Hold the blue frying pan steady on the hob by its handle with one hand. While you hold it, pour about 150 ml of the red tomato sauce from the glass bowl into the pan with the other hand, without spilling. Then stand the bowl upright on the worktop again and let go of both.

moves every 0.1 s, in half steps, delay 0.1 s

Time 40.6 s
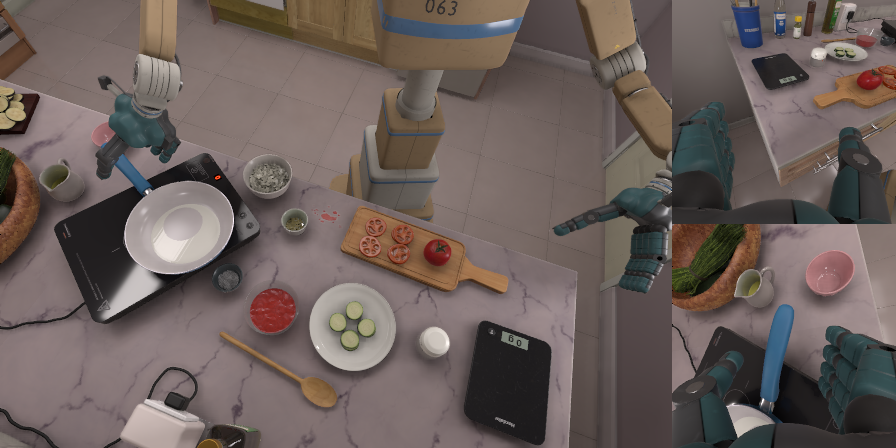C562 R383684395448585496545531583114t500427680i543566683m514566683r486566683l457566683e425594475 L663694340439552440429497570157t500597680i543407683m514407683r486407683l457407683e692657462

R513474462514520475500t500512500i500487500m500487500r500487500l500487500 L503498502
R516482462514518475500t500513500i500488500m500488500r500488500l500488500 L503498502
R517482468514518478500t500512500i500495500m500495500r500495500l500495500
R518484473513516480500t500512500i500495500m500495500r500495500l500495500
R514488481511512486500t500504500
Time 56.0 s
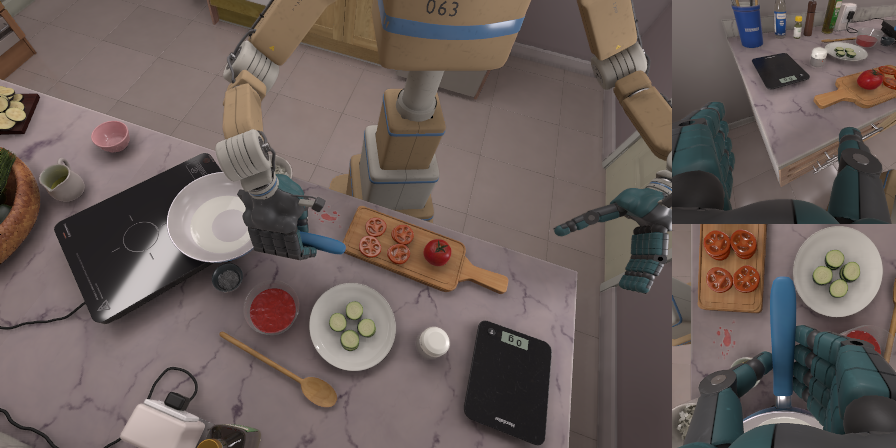C562 R485691345529595489467500406024t500474679i543523683m514523683r486523683l457523683e458649433 L664694340439552440429497570157t500597680i543407683m514407683r486407683l457407683e693657462

Rt500499500i500501500m500501500r500501500l500501500
Rt500498500i500502500m500502500r500502500l500502500
Rt500498500i500502500m500502500r500502500l500502500
Rt500494500i500507500m500506500r500506500l500507500
Rt500487500i500512500m500512500r500512500l500513500
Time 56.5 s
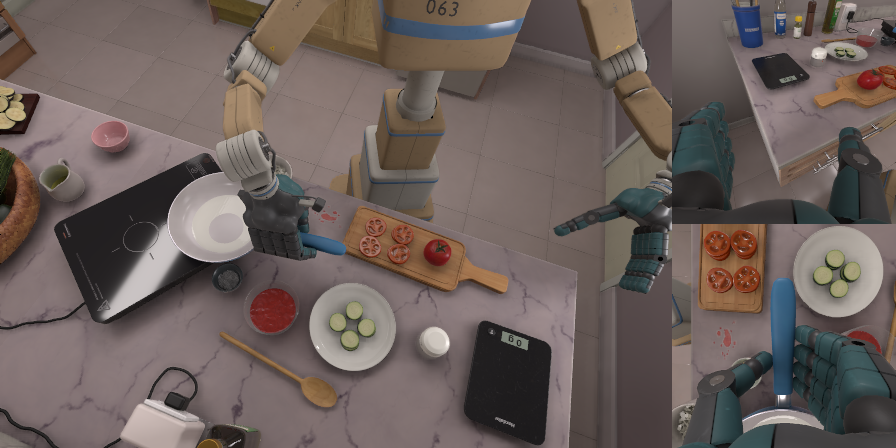C562 R486691346529595490467500406029t500471680i543525683m514525683r486525683l457525683e458649433 L664694340439552440429497570157t500597680i543407683m514407683r486407683l457407683e693657462

Rt500484500i500515500m500515500r500515500l500515500
Rt500488500
hold
hold
hold
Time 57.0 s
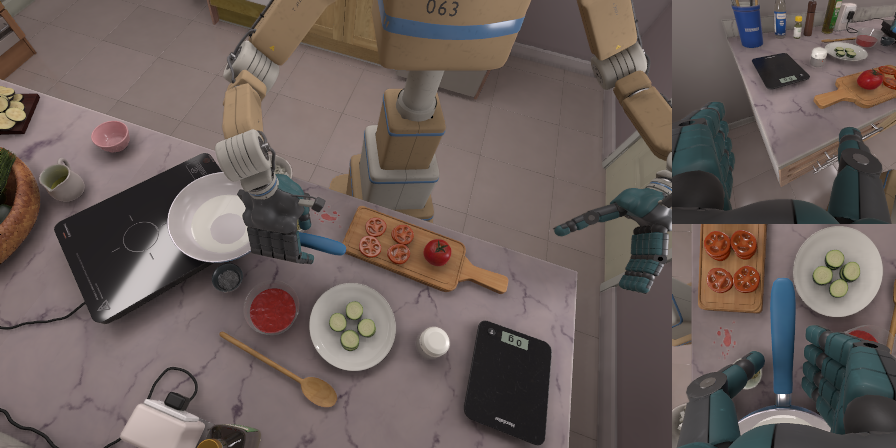C562 R485690345529595490467500406059t500457680i543541683m514541683r486541683l457541683e458649433 L664694340439552440429497570157t500597680i543407683m514407683r486407683l457407683e693657462

hold
hold
hold
hold
R500498503
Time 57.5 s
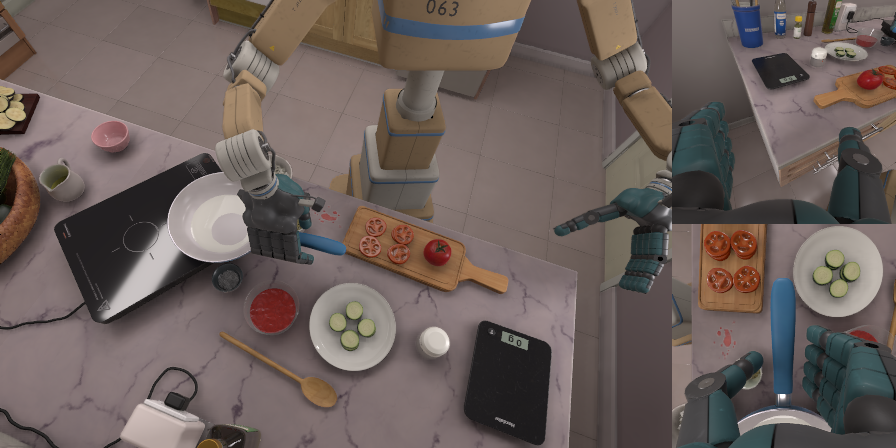C562 R485691346529595490467500406061t500456680i543542683m514542683r486542683l457542683e458649433 L664694340439552440429497570157t500597680i543407683m514407683r486407683l457407683e693657462

hold
R499498502
hold
hold
R498488503t500494500i500506500m500506500r500506500l500506500
